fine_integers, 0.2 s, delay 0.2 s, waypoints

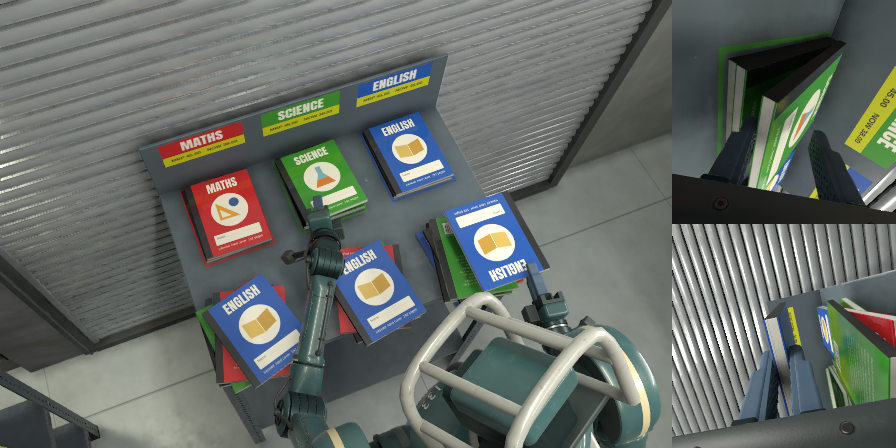R 327 -316 1005, 99 -17 0, 0 0 -100, 12. L 648 34 945, 82 -25 -51, 53 1 85, 46. Base. Camera -15 287 2302, 41 -18 -90, -37 -93 2
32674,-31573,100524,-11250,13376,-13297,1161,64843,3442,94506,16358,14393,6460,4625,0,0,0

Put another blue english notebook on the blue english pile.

32669,-31559,100611,-11279,13303,-13230,20,62974,3393,94330,16628,14814,5985,4605,26,34,7
